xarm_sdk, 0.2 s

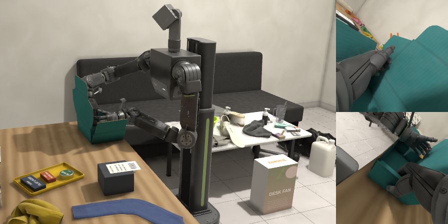R 443 -106 815, -3 0 -100, -7 100 0, 4, tips 12 32 103, 16 49 105, 4 49 104, -11 52 101, -24 49 92. L 501 85 898, 91 -41 -1, -41 -91 -8, 0, tips 54 -81 67, 20 -68 89, 4 -71 93, -11 -66 89, -28 -57 77. Base. Camera 922 1803 1499, -41 -86 -31, -91 42 3
right.set_servo_cartesian([442.7, -105.9, 815.3, -180.0, -1.7, -176.2])
right.set_gripper_position(42)
right.move_thumb(12.3, 32.1, 102.8)
right.move_index(16.3, 48.6, 104.5)
right.move_middle(3.8, 48.8, 104.4)
right.move_ring(-10.6, 52.1, 101.1)
right.move_little(-23.6, 48.9, 92.1)
left.set_servo_cartesian([500.8, 84.6, 898.0, -97.8, -85.6, -106.4])
left.set_gripper_position(0)
left.move_thumb(54.4, -80.6, 67.1)
left.move_index(19.7, -67.9, 88.5)
left.move_middle(3.9, -70.7, 93.0)
left.move_ring(-11.3, -65.8, 89.0)
left.move_little(-28.1, -57.0, 76.6)
base.move(0.0, 0.0, 0.0)

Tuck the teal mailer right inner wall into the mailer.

right.set_servo_cartesian([438.5, -105.7, 813.0, -179.8, -11.9, -176.2])
right.set_gripper_position(3)
right.move_thumb(13.3, 44.1, 98.8)
right.move_index(17.3, 41.6, 102.5)
right.move_middle(3.7, 43.0, 102.2)
right.move_ring(-10.6, 52.6, 101.1)
right.move_little(-22.6, 47.2, 91.1)
left.set_servo_cartesian([504.1, 87.0, 893.7, -65.9, -83.1, -137.3])
left.move_thumb(54.3, -81.0, 66.3)
left.move_index(19.7, -67.8, 88.5)
left.move_middle(3.8, -70.7, 92.9)
left.move_ring(-11.3, -65.6, 88.9)
left.move_little(-31.6, -57.0, 76.4)
base.move(0.0, 0.1, 0.0)
